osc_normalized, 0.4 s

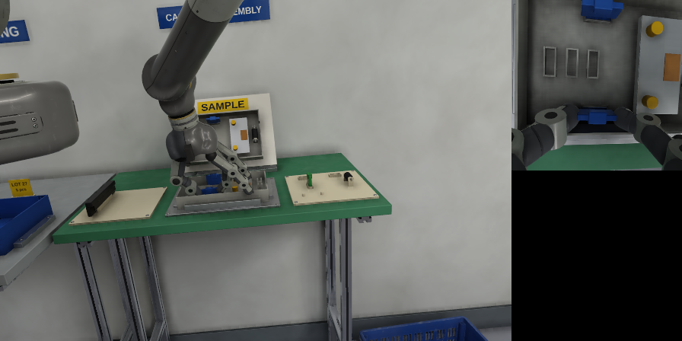R 466 154 41, 27 13 -95, 77 -62 14, 33, tips 0 -29 175, 30 95 176, 0 27 177, -30 95 176. Base. Camera 48 -560 338, 59 75 -31, 76 -64 -8

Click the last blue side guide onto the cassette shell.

[-0.002, 0.001, -0.073, 0.000, 0.000, 0.000, 0.76, 0.000, 0.000, 0.000, 0.000, 0.000, 0.000, 0.000, 0.000, 0.000, 0.000, 0.000, 0.000, 0.000, 0.000, 0.000]
